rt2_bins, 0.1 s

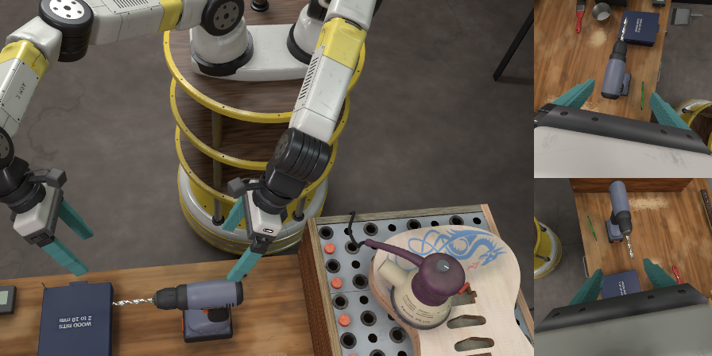R 704 -442 313, 28 43 -86, 95 0 31, 80. L 721 -164 298, 19 -44 -88, -98 0 -21, 110. Camera 1171 -222 1255, -53 13 -84, 13 99 7

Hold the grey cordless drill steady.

1 128 128 128 128 128 128 70 128 128 128 128 128 128 0
